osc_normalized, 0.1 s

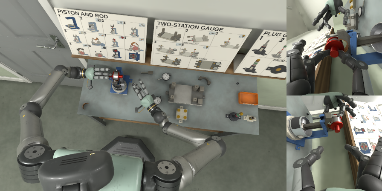R 524 -56 183, 70 71 3, 2 -6 100, 54, tips 0 -37 145, 23 103 129, 0 35 147, -23 103 129. L 578 101 203, 4 -100 3, 29 -2 -96, 14, tips 0 17 144, 23 -77 145, 0 -15 145, -23 -77 145. Base. Camera 165 -145 1307, 27 3 -96, 12 -99 0

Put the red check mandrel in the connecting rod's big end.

[0.000, 0.000, 0.000, 0.000, 0.000, 0.000, 0.13, 0.000, 0.000, 0.000, 0.000, 0.000, 0.000, 0.000, 0.000, 0.000, 0.000, 0.000, 0.000, 0.000, 0.000, 0.000, 0.000, 0.000, 0.000, 1.00, 0.000, 0.000, 0.000, 0.000, 0.000, 0.000, 0.000, 0.000, 0.000, 0.000, 0.000, 0.000, 0.000, 0.000, 0.000]
